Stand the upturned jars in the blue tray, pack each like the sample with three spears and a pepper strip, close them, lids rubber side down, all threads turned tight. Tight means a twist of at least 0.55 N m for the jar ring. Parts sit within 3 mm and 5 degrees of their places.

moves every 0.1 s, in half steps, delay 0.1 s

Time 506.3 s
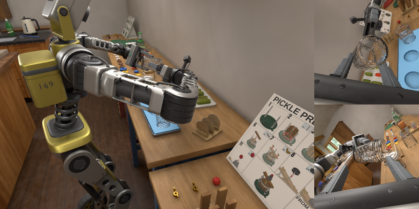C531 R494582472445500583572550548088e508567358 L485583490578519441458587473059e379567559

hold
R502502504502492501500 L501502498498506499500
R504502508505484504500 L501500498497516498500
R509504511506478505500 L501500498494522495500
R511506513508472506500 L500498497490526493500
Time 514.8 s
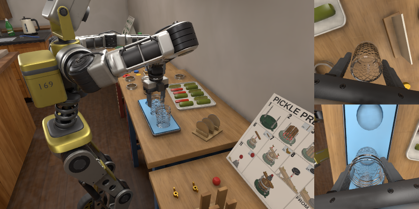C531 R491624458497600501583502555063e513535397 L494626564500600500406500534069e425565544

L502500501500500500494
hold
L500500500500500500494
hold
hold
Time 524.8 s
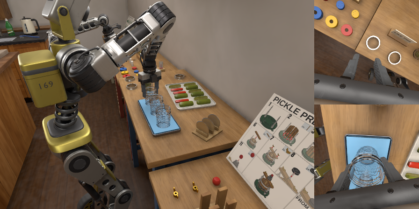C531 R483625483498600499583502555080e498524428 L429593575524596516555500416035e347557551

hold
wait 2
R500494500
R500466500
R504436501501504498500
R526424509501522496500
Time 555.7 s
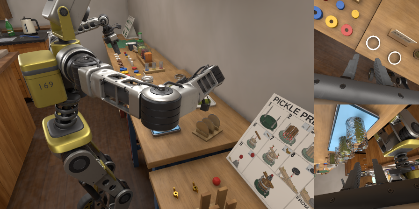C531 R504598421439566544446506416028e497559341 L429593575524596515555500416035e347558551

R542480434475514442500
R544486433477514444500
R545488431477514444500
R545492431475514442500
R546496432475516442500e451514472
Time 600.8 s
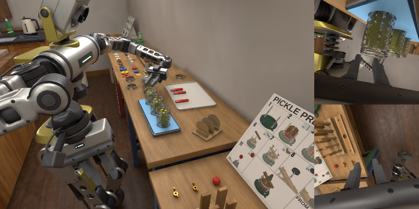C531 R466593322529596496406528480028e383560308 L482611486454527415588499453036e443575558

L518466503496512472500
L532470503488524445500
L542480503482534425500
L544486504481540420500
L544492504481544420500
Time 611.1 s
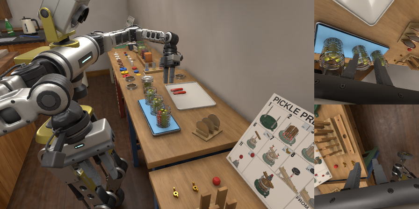C531 R466593322529596496406528480028e383561308 L508605479494589455552464423036e458559553

L527534599551530460500
L525544595553530464500
L522562585546524471500
L520574574534518480500
L516576553518510488500
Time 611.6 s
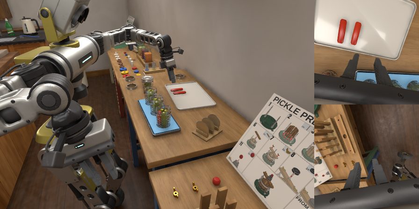C531 R466593322529596496406528480028e383560308 L515617505522597497519492402036e451559557

L509568531
L502540514
L500512503
hold
hold
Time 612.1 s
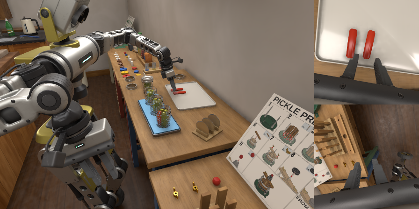C531 R466593322529596496406528480028e383560308 L517630513527596503514499401036e449562558

hold
L501522498502500501497
L501542498502500501496
L500540500501500498497
L500526500
L500512500500500500497
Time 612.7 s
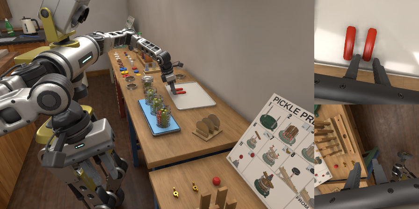C531 R466593322529596496406528480028e383560308 L517637513527596504514500401030e450564557

L500504500
L500500500500500500497
hold
L500500500500500500497
hold
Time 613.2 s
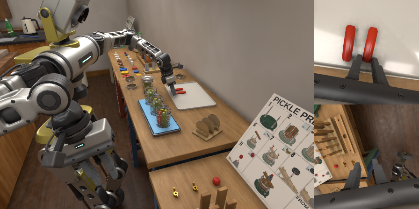C531 R466593322529596496406528480028e383560308 L517639513527596504514500401024e451565557

L500500500500500500497
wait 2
L500500500500500500497
hold
L500496500
L498476499e499486502
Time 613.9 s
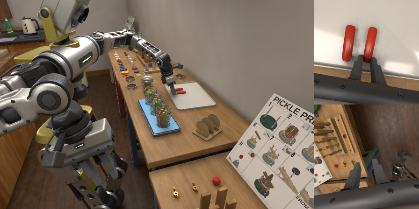C531 R466593322529596496406528480028e383560308 L517639513527596504514500401018e451565557

L498450499498498503500
L497422493484490508500
L494406488468482517500
L490402480456476527500
L485406469450472535500
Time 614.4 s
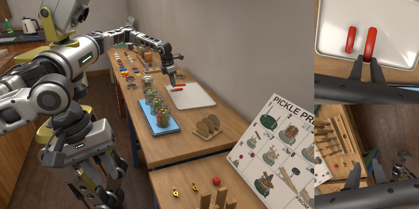C531 R466593322529596496406528480028e383560308 L516620511518598490525486404018e447559559

L477412456449472540500
L471420444451472544500
L466432434453472548500
L462444426455474552500
L457456420459478554500
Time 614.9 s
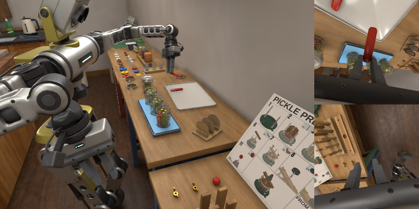C531 R466593322529596496406528480028e383560308 L509599499492587451556464426018e450558558

L455464416461480558500
L454474413464484560500e519510491
L453482412465488561500e524510488
L452492409469490559500
L453500412473494554500
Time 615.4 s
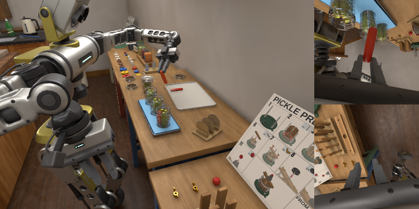C531 R466593322529596496406528480028e383560308 L497590475464550422584482449018e455560555

L459510424483498534500
L467518439492498514500
L480512466
L494504491499500502500
hold
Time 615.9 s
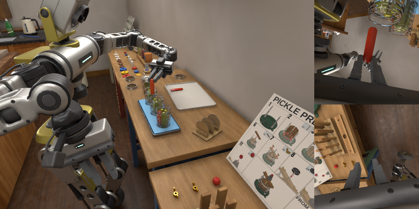C531 R466593322529596496406528480028e383560308 L487592457455528415588500453018e459565552

hold
L500524500501500498500
L502550501
L502570501
L500576500
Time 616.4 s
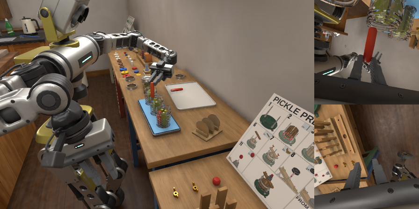C531 R466593322529596496406528480028e383560308 L487598457455528415588500453018e460567551

L500560500
L500538500
L500518500
L500506500
hold
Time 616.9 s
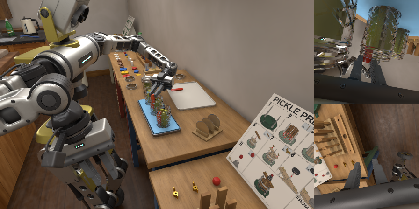C531 R466593322529596496406528480028e383560308 L487612457455528415588500453018e462572549

hold
L500498500500500500510
hold
L500500500
hold
L502498501501500498508
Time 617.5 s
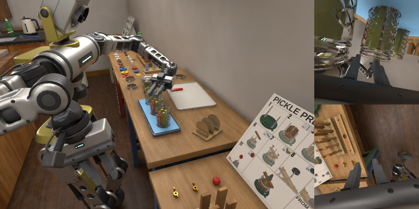C531 R466593322529596496406528480028e383560308 L487612457455528415588500453028e462572549

L503482507502500497500
L506468519504500491500
L516466546513502472500
L528470570524506453500
L533480583531508443500
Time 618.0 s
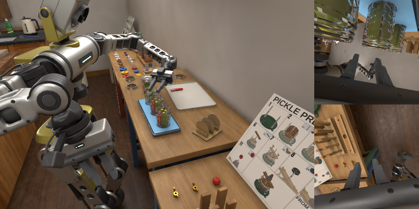C531 R466593322529596496406528480028e383560308 L489606462458537417588493452036e458568552

L534490586532512442500
L534500586535516441500
L536506587538518444500
L534510586540520448500
L534514586544522450500
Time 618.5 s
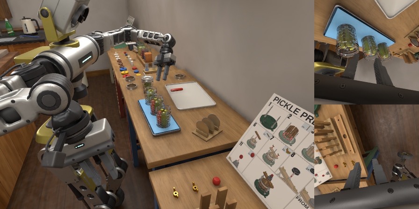C531 R466593322529596496406528480028e383560308 L499604486482578440568466435036e448560558

L534520586546526454500
L533526583546528457500
L531536579549528459500
L531546577551526463500
L527560569548524471500
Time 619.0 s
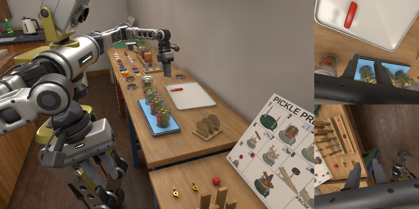C531 R466593322529596496406528480028e383560308 L508610509511597480534477409036e442559561

L524572559538518478500
L517576542521510488500
L508568526508504496500
L505540511
L500512503
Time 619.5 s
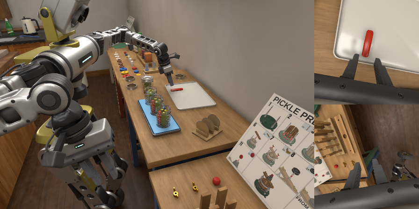C531 R466593322529596496406528480028e383560308 L513629523527596505518500402036e441561561

hold
hold
L501522498500498500497
L502540497e514502498
L501538498500500500497e514502495
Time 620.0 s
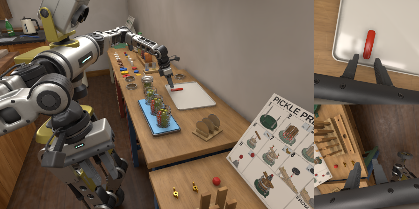C531 R466593322529596496406528480028e383560308 L514632524527596505519500402033e441562561

L502524501e507502497
L498514499500500500497
L500504500
L500500500500500500497
hold
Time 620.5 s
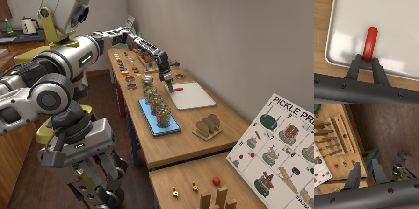C531 R466593322529596496406528480028e383560308 L514639523527596505519500402024e443562560

L500500500500500500497
hold
L501500498500500500497
hold
L500500500500500500497
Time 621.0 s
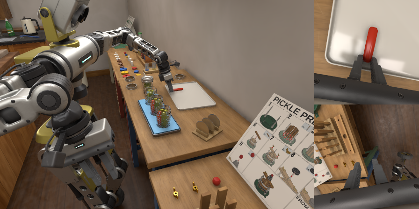C531 R466593322529596496406528480028e383560308 L514639523527596506519500402019e443562560

hold
hold
L500496500
L500476500
L500450500496498502500
L497428498483490510500
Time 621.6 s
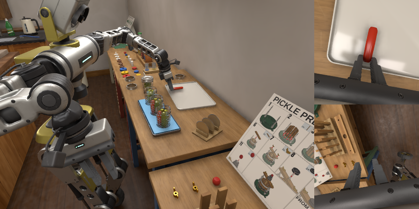C531 R466593322529596496406528480028e383560308 L514635523527596505519500402018e443562560

L495412494468484517500
L489410487457478526500
L484412481451474534500
L477416471449472540500
L471422462450474542500
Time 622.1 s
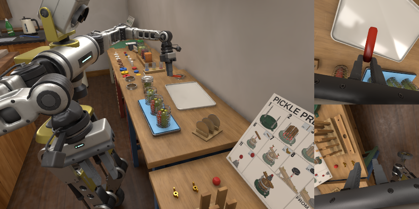C531 R466593322529596496406528480028e383560308 L511611520507596473541473413018e440558561

L464430454454474546500
L459440448456476550500
L453450442457480553500
L449460438460482555500
L445470433463484557500
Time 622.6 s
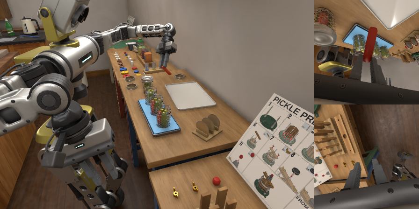C531 R466593322529596496406528480028e383560308 L499594506477572434574469440018e442558560

L443478432465488559500
L442488431468492558500
L443498429473494554500
L450510436481498536500
L459518451491500516500
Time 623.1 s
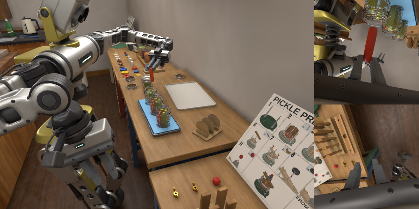C531 R466593322529596496406528480028e383560308 L484590487456531416588497453018e442561560

L477514474
L493504493
L500502500500500500500
hold
hold
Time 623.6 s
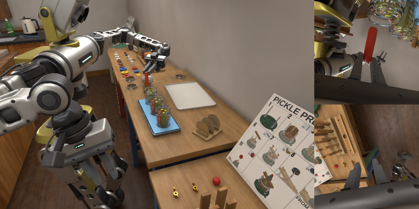C531 R466593322529596496406528480028e383560308 L479593482455527415588500453018e442562561

hold
L502524501
L502550501e511502498
L502568501500498500500
L500572500
L497560500
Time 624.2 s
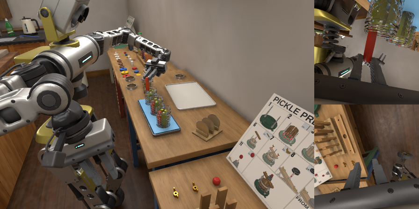C531 R466593322529596496406528480028e383560308 L480602482455527415588500453018e444563560

L499538502
L500518500
hold
hold
L500500500500500500510
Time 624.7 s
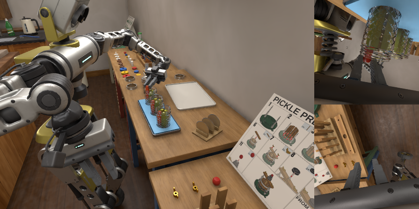C531 R466593322529596496406528480028e383560308 L480612482455527415589500454018e446565559

hold
hold
hold
L500496500500500500540
L504480498500502497540
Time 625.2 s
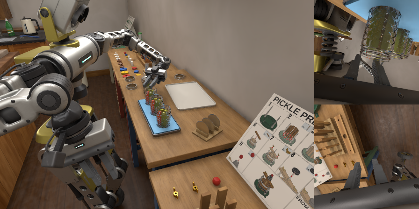C531 R466593322529596496406528480028e383560308 L480611482455527415589500453043e446565559

L507464493500504490527
L516456482500508466500
L527456470499516440500
L533464462498524427500
L538472458499528423500
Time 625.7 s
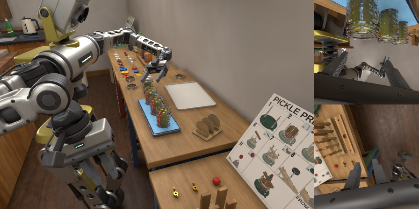C531 R466593322529596496406528480028e383560308 L484601477459541419579471445085e446563559

L539480457502534422500e539486484
L539484457503538424500
L540488455506542427500
L542492456506544430500
L540494455509548433500
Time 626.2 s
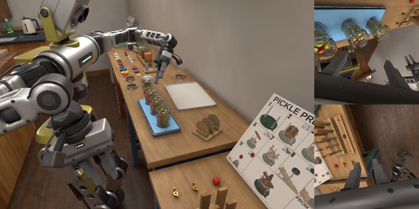C531 R466593322529596496406528480028e383560308 L495597465472569433517435426085e458560553

L541494453514552436500
L541496453516556440500e559474449
L543500454519558442500e557476445
L542500456521560446500e556478437
L540502455524564450500
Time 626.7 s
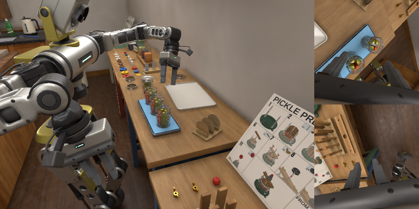C531 R466593322529596496406528480028e383560308 L507596452490589456442459430085e474555540

L541504453527566456500
L541504453529566459500
L540508455531568463500
L540510455533570467500
L540512455537570473500
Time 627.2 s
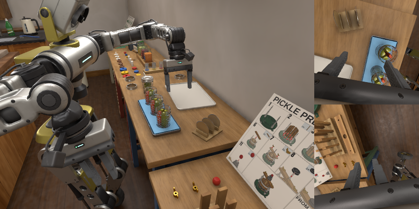C531 R466593322529596496406528480028e383560308 L518597439508598483402504479085e487549518

L540512458540570475500
L540516458544570480500
L539520457545568486500
L536524457549568491500
L538528458549566494500
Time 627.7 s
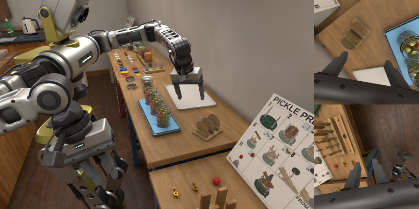C531 R466593322529596496406528480028e383560308 L529602427525596513414516549085e492545491

L540542455540550497500
L540558455526534499500
L531566463513518499500
L521564478
L510540490
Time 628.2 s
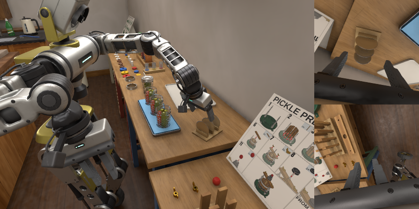C531 R466593322529596496406528480028e383560308 L539616416535589529437499578085e489553465

hold
hold
hold
L499524502499500502497
L500548503
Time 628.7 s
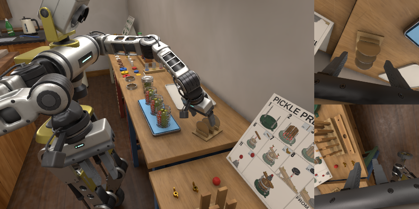C531 R466593322529596496406528480028e383560308 L540619415535589528437500578085e488556463

L500558503
L499552502500500500497
L499540502
L500526500500500500497
L502512501
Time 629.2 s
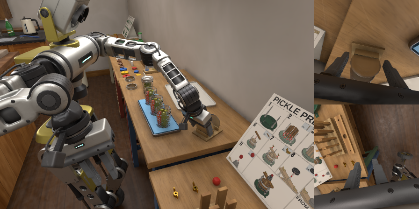C531 R466593322529596496406528480028e383560308 L540633416534590528437500577076e488563461

L500502500500500500497
hold
L500500500500500500497
L500500500
L500500500500500500497
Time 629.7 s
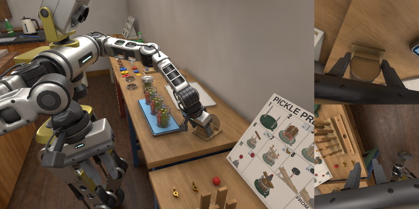C531 R466593322529596496406528480028e383560308 L540634416534590528437500577070e487564461

hold
L500500500500500500497
hold
L500498500500500500497
L500484500
L500466500497500500500
L498440503496500502500
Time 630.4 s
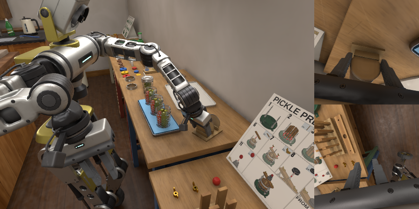C531 R466593322529596496406528480028e383560308 L540632416534590528437500577065e488563461

L493418507492498504500
L482420514476496512500
L470432525460494521500
L458446534453490528500
L449456540449490532500
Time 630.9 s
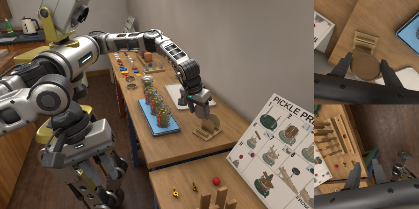C531 R466593322529596496406528480028e383560308 L536613419525596512435508575065e492552478

L442468542448490534500
L439476547450490535500
L438484549453490538500e472534618
L439488547453490540500
L437492546453492540500
